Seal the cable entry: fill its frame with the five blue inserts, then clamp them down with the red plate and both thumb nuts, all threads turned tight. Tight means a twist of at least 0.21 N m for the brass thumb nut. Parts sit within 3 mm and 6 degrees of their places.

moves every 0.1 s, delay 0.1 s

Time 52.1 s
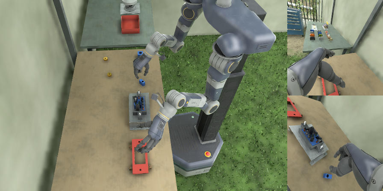C551 R494753498500600500413500451020t515523624i515571625m506544574r490540566l479539560e550747562 L491733382425566498500503600096t515512623i521394624m504394625r487393622l472396602e582750441

R500521533501488500500e563502441
R501531526501490500500e546493443
R502534518501493500500e531491460
R502526509
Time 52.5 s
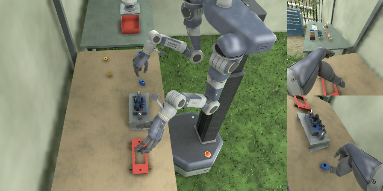C551 R494764511501600499422500438020t515522624i515571625m506544574r490540566l479539560e578749538 L490733381425566498500503600096t515512623i521394624m504394625r487393622l472396602e582750441

R501515503
R501506501
R501501501500499500500
hold
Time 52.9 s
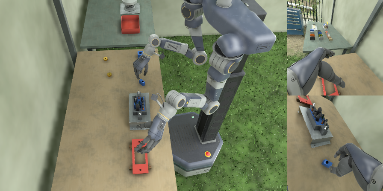C551 R494769512501600500423500436020t515522624i515571625m506544574r490540566l479539560e583747532 L490733382425566498500503600096t515512623i521394624m504394625r487393622l472396602e582750441

hold
R501509500t500505500i500495500
R502518500
R502520500t500505500i500495500
